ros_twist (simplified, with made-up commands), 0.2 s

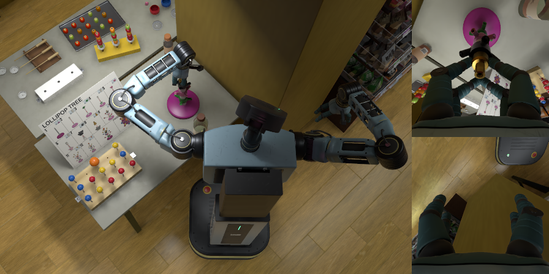R 276 -385 242, 0 0 -100, 0 100 0, 112, tips 19 -66 131, 19 66 131, -19 66 131, -19 -66 131. L 435 268 247, 2 14 -99, -100 0 -2, 20, tips 19 18 129, 19 -18 131, -19 -5 126, -19 5 125. Base. Camera -493 187 1897, 37 -2 -93, 1 -100 3

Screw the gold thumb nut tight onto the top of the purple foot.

right_twist: {linear: {x: 0.000, y: 0.000, z: 0.000}, angular: {x: 0.00, y: 0.00, z: 0.00}}
right_gripper: {position: 0.112}
right_thumb: {thumb_x: 0.000, thumb_y: 0.000, thumb_z: 0.000}
right_index: {index_x: 0.000, index_y: 0.000, index_z: 0.000}
right_middle: {middle_x: 0.000, middle_y: 0.000, middle_z: 0.000}
right_ring: {ring_x: 0.000, ring_y: 0.000, ring_z: 0.000}
left_twist: {linear: {x: 0.020, y: -0.004, z: 0.000}, angular: {x: 0.00, y: 0.00, z: -1.23}}
left_gripper: {position: 0.005}
left_thumb: {thumb_x: 0.000, thumb_y: 0.000, thumb_z: 0.000}
left_index: {index_x: 0.000, index_y: 0.000, index_z: 0.000}
left_middle: {middle_x: 0.000, middle_y: 0.000, middle_z: 0.000}
left_ring: {ring_x: 0.000, ring_y: 0.000, ring_z: 0.000}
cmd_vel: {linear: {x: 0.000, y: 0.000}, angular: {z: 0.00}}
